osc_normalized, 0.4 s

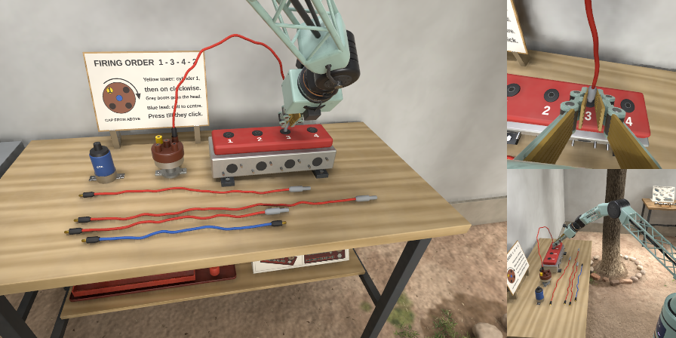R 935 -770 170, 70 -1 -71, -1 -100 1, 16. Base. Camera 149 -496 569, 80 -17 -58, -19 -98 3

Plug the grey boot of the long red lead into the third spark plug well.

[-0.003, -0.001, -0.082, 0.000, 0.000, 0.000, 1.00, 0.000, 0.000, 0.000]
